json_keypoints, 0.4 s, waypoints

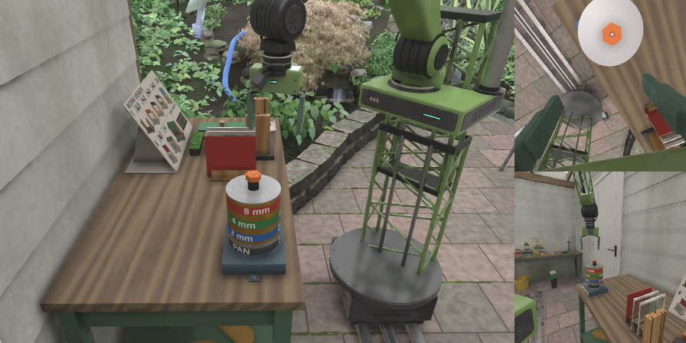R 720 9 1132, 1 0 -100, 54 -84 0, 104. Base. Camera 1316 622 1499, -57 -65 -50, -75 66 0
{"arm": {"points": [719.1, 8.6, 1251.7, 686.0, 60.7, 1131.5, 753.4, -43.3, 1131.8]}, "base": [0.0, 0.0, 0.000]}

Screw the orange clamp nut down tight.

{"done": true}
